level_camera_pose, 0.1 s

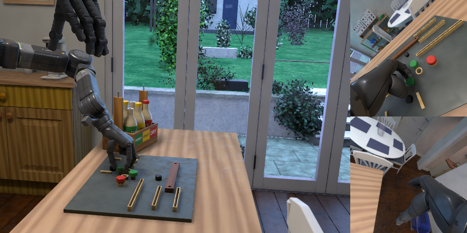R -170 34 661, 0 100 0, 85 0 -53, 96, tips 15 -12 123, 21 106 124, 4 106 125, -13 107 122, -28 104 102. L -166 452 1190, 0 100 0, -99 0 12, 21, tips 15 -28 124, 24 -63 126, 6 -65 125, -10 -40 62, -21 -40 56. Base. Camera 494, 1 23 97, 100 -4 0
R457508415500600500585500447096t500500500i500500500m500500500r500500500l500500500 L459613548500600500401500512021t500500500i500500500m500500500r500500500l500500500 B500500500

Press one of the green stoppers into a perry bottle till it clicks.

L459611548500600500401500512006t502482495i498510497m500507497r500500497l500500498
